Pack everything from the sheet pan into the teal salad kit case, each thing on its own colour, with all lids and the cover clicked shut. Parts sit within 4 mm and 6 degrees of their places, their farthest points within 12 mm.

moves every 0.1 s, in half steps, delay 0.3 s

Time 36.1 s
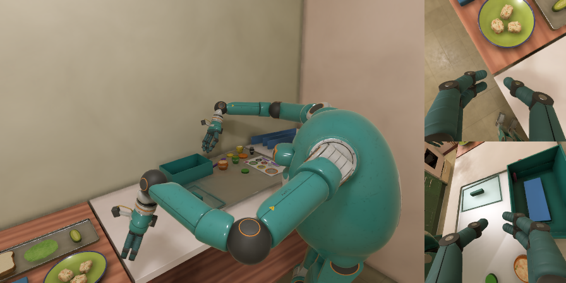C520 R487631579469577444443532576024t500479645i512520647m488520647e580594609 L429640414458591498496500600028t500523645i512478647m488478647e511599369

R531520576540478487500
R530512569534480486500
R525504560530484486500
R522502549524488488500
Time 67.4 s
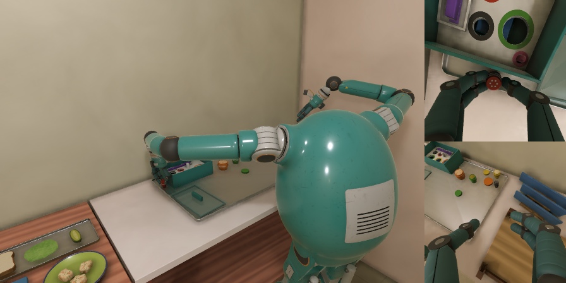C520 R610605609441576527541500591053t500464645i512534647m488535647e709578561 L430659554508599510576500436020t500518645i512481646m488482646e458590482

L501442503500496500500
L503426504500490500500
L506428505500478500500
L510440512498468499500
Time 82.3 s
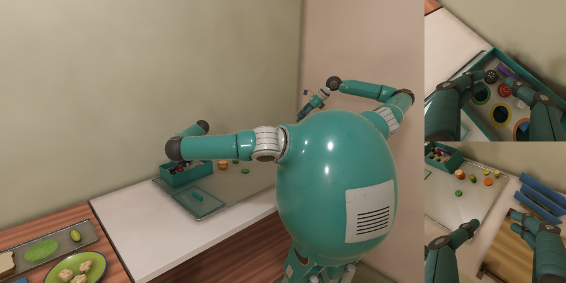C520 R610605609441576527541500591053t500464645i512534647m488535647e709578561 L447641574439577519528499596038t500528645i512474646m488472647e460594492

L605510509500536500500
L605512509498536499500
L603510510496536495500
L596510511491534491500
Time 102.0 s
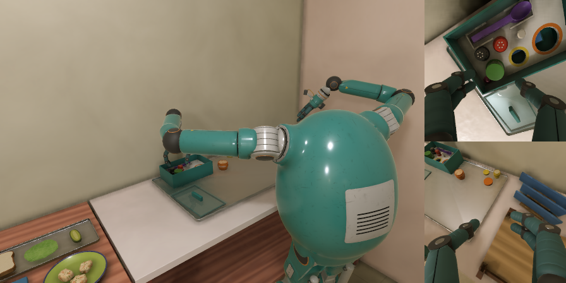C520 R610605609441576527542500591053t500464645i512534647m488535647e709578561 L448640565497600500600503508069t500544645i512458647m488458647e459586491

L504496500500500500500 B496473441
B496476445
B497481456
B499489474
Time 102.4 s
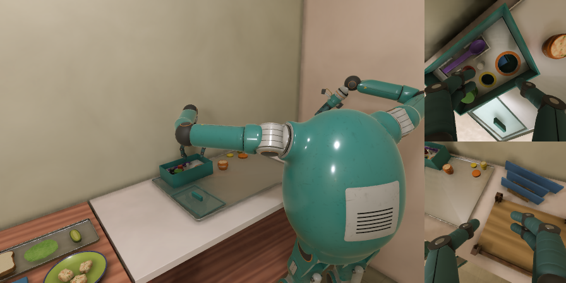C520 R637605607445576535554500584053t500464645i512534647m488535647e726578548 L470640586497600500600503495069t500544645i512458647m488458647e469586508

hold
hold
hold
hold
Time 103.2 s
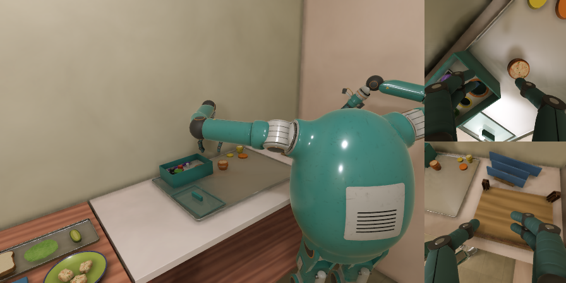C520 R657605603450576540563500578053t500464645i512534647m488535647e741578532 L489640600498600501599502484069t500544645i512458647m488458647e482586526

hold
hold
L504502502504498500500
L509504505512496499500
L517506511520494497500
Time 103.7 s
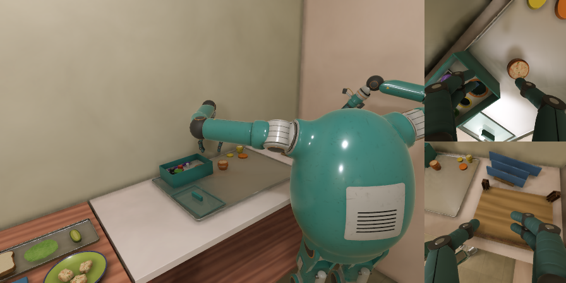C520 R657605603450576540563500578053t500464645i512534647m488535647e742578532 L489640600498600501599502484069t500544645i512458647m488458647e482586526

L526508515528492494500
L531510518531490496500
L538512522533488497500
L544516527535486498500
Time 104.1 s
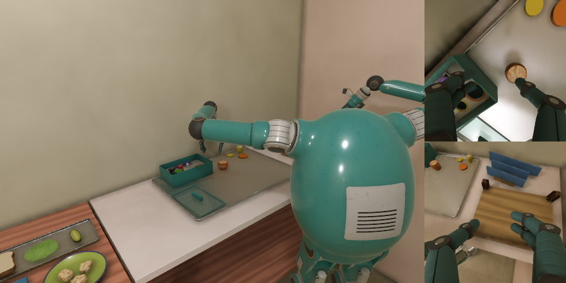C520 R657605603450576540563500578053t500464645i512534647m488535647e742578532 L491641602499600509599503487069t500544645i512458647m488458647e480586523

L552518531533484497500
L565520540529482497500
L576524550521478499500
L582528555504474497500
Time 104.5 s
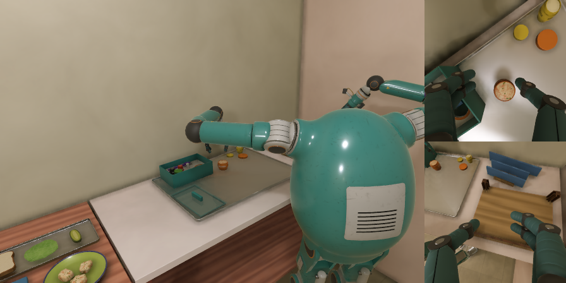C520 R657605603450576540563500578053t500464645i512534647m488535647e742578532 L499644607499594533600503496069t500544645i512458647m488458647e478586517

L579526556488474496500
L568522551478478495500
L557518543471482494500
L547514535468486493500
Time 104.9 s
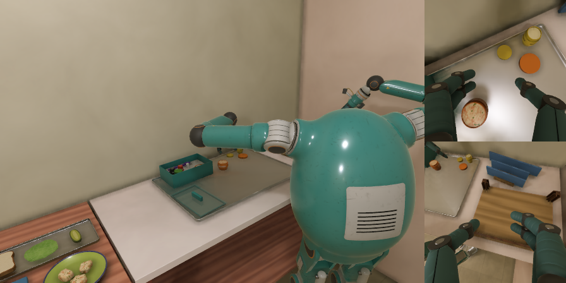C520 R657605603450576541563500578053t500464645i512534647m488535647e742578532 L514649618494589545599501513069t500544645i512458647m488458647e483595526

L540512532469488491500
L534512526470488489500
L529510522471490490500
L519506516477494493500
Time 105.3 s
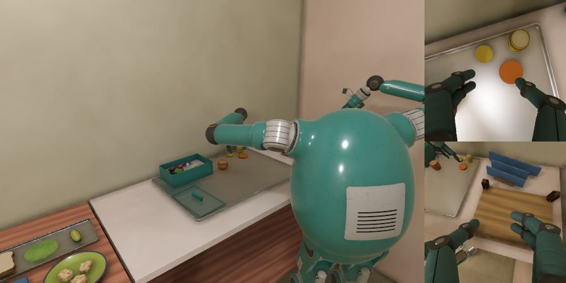C520 R657605603450576541563500578053t500464645i512534647m488535647e742578532 L527653627492596525596501527069t500544645i512458647m488458647e499600546

L511504510487496495500
L504502505495498497500
hold
hold
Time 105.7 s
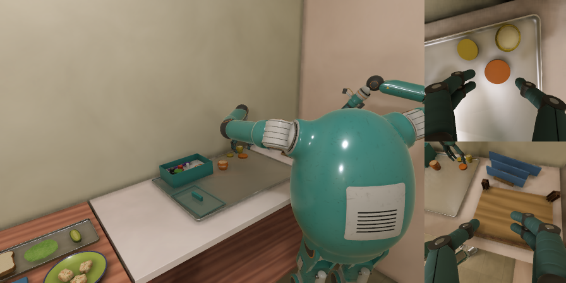C520 R657605603450576541563500578053t500464645i512534647m488535647e742578532 L534655632499600504594500534069t500544645i512458647m488458647e515598557

hold
L499516502
L501532503499498502500
L501540503
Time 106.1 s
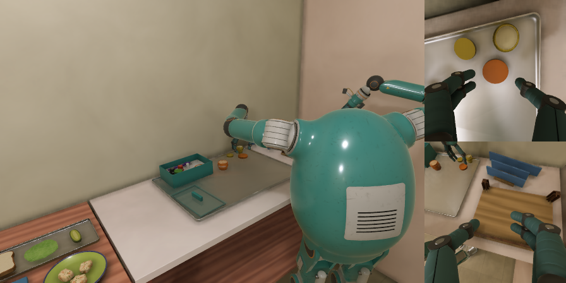C520 R657605603450576540563500578053t500464645i512534647m488535647e742578532 L535655632500600501594500534069t500544645i512458647m488458647e517598559

L501536503502500501500t500496500i500504500m500504500
L500528500t500488500i500512500m500512500
L501520498t500488500i500512500m500512500
L500510500t500488500i500512500m500512500
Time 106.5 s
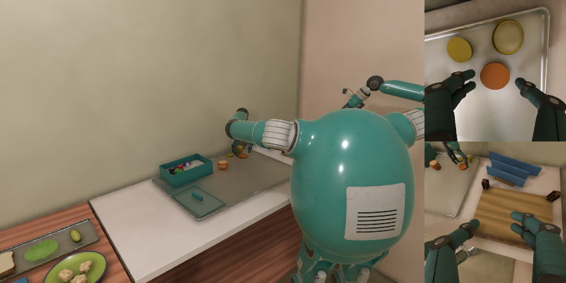C520 R657605603450576540563500578053t500464645i512534647m488535647e742578532 L535662633499600501594500535069t500544645i512458647m488458647e519600559

Lt500498500i500501500m500502500
L502510501t500495499i500504499m500505499
Lt500490497i500507498m500508498
Li500508498
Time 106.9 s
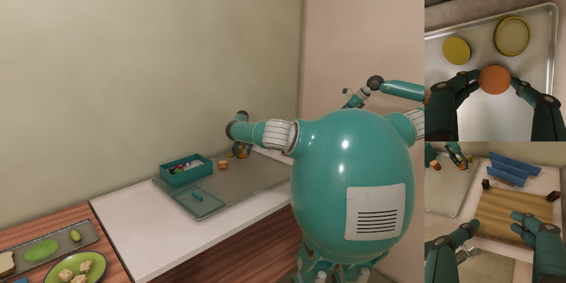C520 R657605603450576541563500578053t500464645i512534647m488535647e742578532 L534664632499600501594501535052t500535646i512466647m488465647e520602559

Lt500489498i500510498m500510499
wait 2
L502494501
L499478497
L491458486
L481450472
L469458455
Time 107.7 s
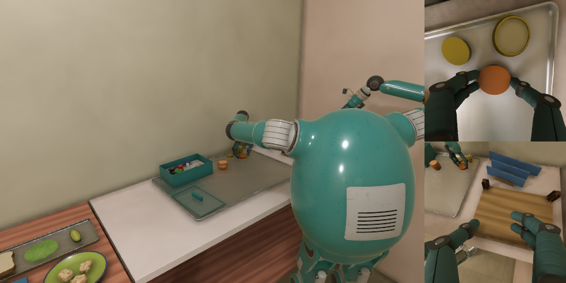C520 R657606603450576540563500578053t500464645i512534647m488535647e742578532 L535665632499600501594501535051t500534645i512466646m488466646e520602559

L459468441
L450476427
L444482417
L441488414
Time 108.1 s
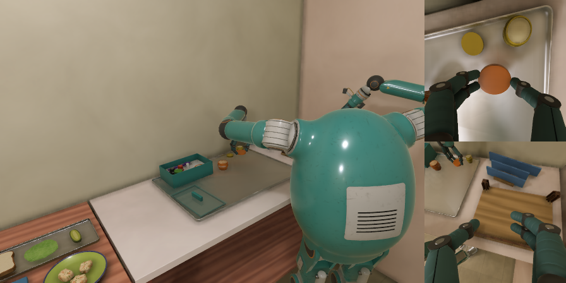C520 R657605603449576541563500578053t500464645i512534647m488535647e742578532 L531655627499600502594500535051t500534645i512466646m488466646e510599554

L442492412497500501500
L444492415
L447494423
L460496441
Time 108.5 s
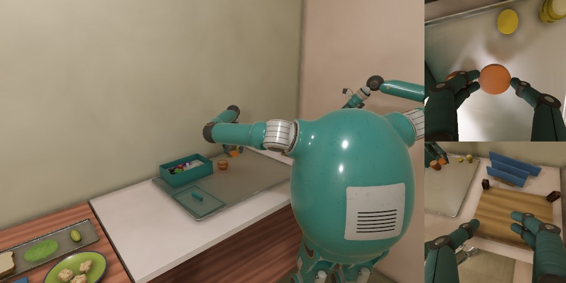C520 R657605603449576540563500578053t500464645i512534647m488535647e742578532 L519651609499600502594501535051t500534645i512466646m488466646e492596539

L474496462
L489498483
hold
hold
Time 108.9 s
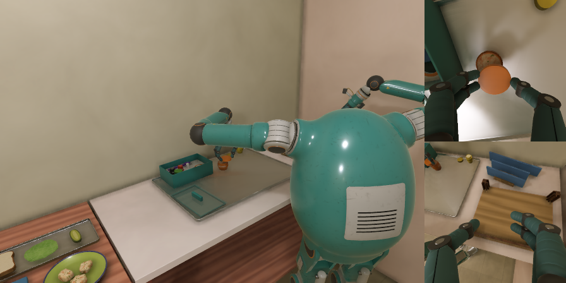C520 R657605603449576541563500578053t500464645i512534647m488535647e742578532 L508650593498600502594501535051t500534645i512466646m488466646e481591523

hold
L494506517
L488512532500502500500
L490516533
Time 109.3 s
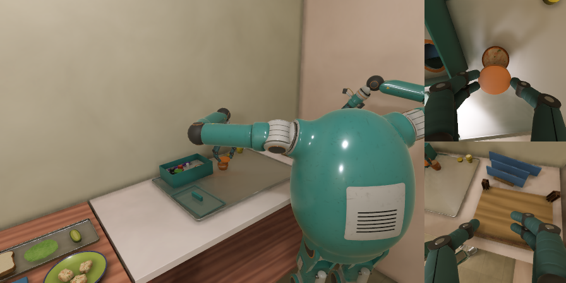C520 R657605603450576540563500578053t500464645i512534647m488535647e742578532 L506649591498600501594501535051t500534645i512466646m488466646e480590521

L492516525
L494514512
L498512504
L500512500502500501500
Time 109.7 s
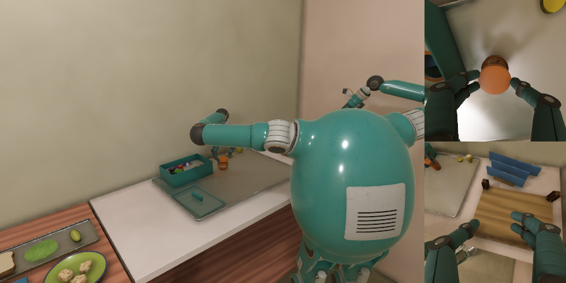C520 R657605603450576540563500578053t500464645i512534647m488535647e742578532 L505651596498600501594501534051t500534645i512466646m488466646e482592525

L500512500
L500510500
L500508500
L500506500
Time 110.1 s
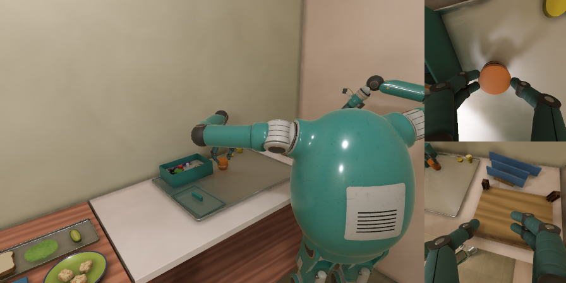C520 R657605603450576541563500578053t500464645i512534647m488535647e742578532 L504654598498600501594501534051t500534645i512466646m488466646e482594526

hold
hold
Lt500494499i500504500m500504500
Lt500499500i500501500m500501500
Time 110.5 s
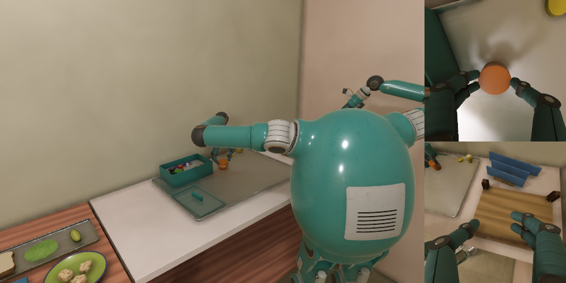C520 R657605603450576541563500578053t500464645i512534647m488535647e742578532 L504656598498600502594501534051t500534645i512466646m488466646e482595526

Lt500502500i500499500m500499500
Lt500503500i500497500m500497500
Lt500504500i500496500m500496500
Lt500505500i500495500m500495500
hold
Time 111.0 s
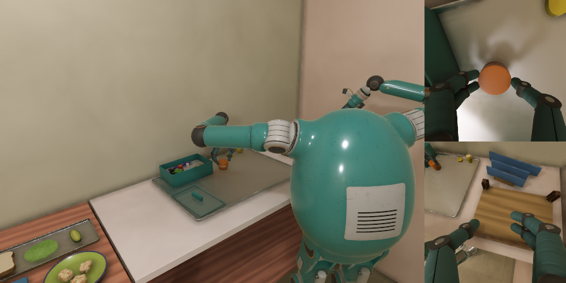C520 R657605603450576540563500578053t500464645i512534647m488535647e742578532 L504656598498600502594501534054t500536645i512465646m488465647e482595526

hold
hold
hold
L500496500
L500488500
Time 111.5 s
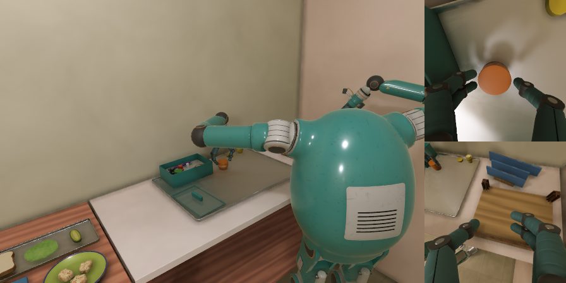C520 R657605603450576540563500578053t500464645i512534647m488535647e742578532 L504656598498600501594501534064t500541645i512460646m488460647e482595526

L498482499
L498482499
L498486499
L500494500
hold
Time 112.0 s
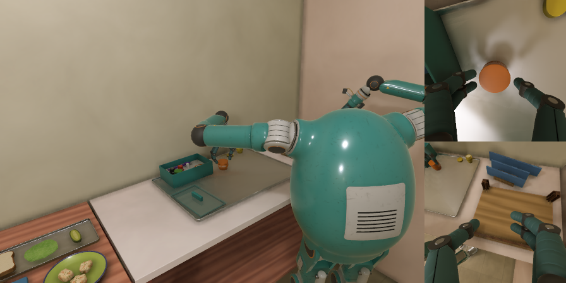C520 R657605603450576541563500578053t500464645i512534647m488535647e742578532 L504654598498600502594501534064t500541645i512460646m488460647e482594526

Lt500496500i500504500m500504500
Lt500488500i500512500m500512500
Lt500488500i500512500m500512500
Lt500488500i500512500m500512500
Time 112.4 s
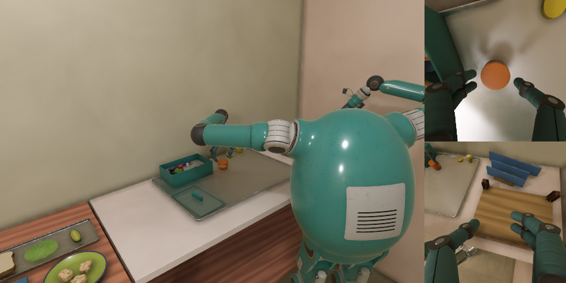C520 R657605603450576540563500578053t500464645i512534647m488535647e742578532 L504652597498600501594501534064t500541645i512460646m488460647e482593525

Lt500488500i500512500m500512500
Lt500496499i500503499m500503499
Lt500487496i500510497m500510497
Lt500498500i500502500m500502500
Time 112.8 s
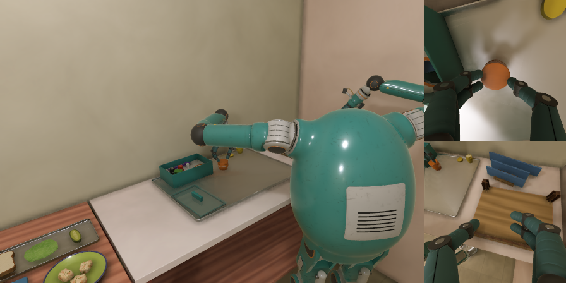C520 R657605603450576540563500578053t500464645i512534647m488535647e742578532 L504652597498600502594501534039t500528645i512473647m488472647e482593525

Lt500489497i500508498m500509498
Lt500502502i500499502m500500502
Lt500496499i500503499m500504499
Lt500488495i500510497m500510497
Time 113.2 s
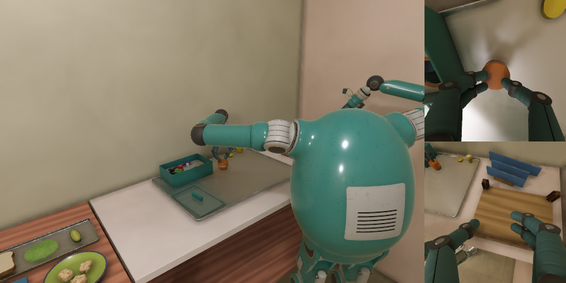C520 R657605603450576540563500578053t500464645i512534647m488535647e742578532 L504652597498600502594501534022t500519644i512480645m488480646e482593525

Lt500503502i500500501m500499501
L500506500t500506503
L500514500
L499518497
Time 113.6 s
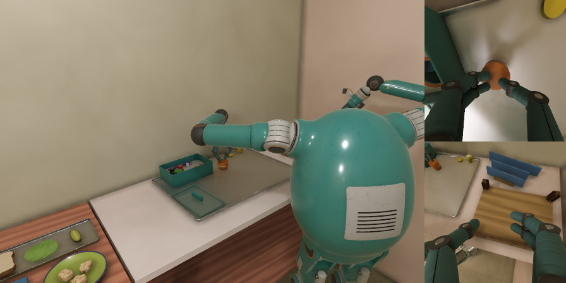C520 R657605603450576540563500578053t500464645i512534647m488535647e742578532 L504652597498600502594501534007t500511642i512486644m488487644e482593525

L500520496
L500526496t500503500
L500532496i500499500m500498501
L500532496t500503501
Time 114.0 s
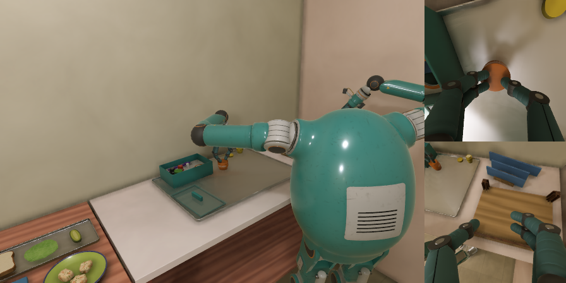C520 R657605603450576541563500578053t500464645i512534647m488535647e742578532 L504653597498600502594501534019t500518645i512482647m488482646e482593525

Lt500504502m500497501
L500522496t500501501i500500501m500500501
L499514497t500497500i500504500m500503500
L499504497t500492498i500507498m500506499
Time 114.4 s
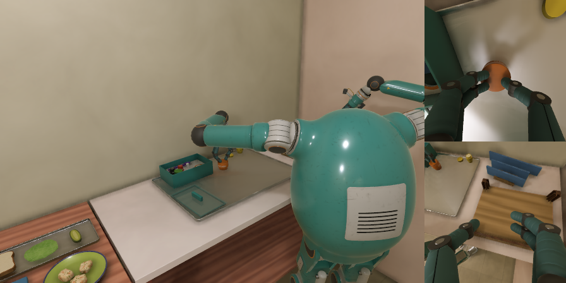C520 R658606603449576540563500578053t500464645i512534647m488535647e742578532 L504654597498600503594501534020t500518644i512482646m488482645e482594525

L498496499m500507499
L500492500t500494498i500504499m500504499
L499490502t500499500i500500501m500501500
L500494500t500508502i500493502m500492502
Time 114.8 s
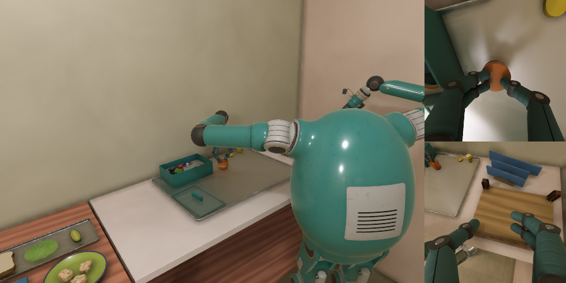C520 R657606603450576540563500578053t500464645i512534647m488535647e742578532 L504654597498600501594501534012t500515643i512486645m488485645e482594525

Lt500521503i500481502m500481502
Lt500528503i500474502m500474502
Lt500523501i500478500m500478500
hold
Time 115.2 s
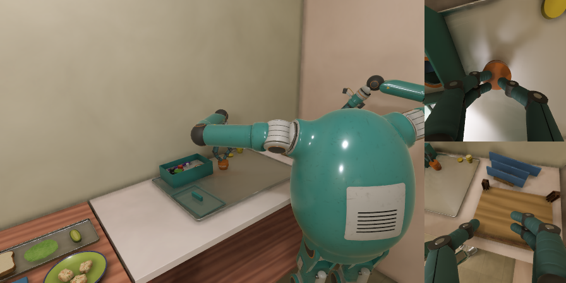C520 R657605603450576541563500578053t500464645i512534647m488535647e742578532 L504652597498600502594501534014t500515644i512484646m488485646e482593525

Lm500494500
Li500498500
hold
L502510501
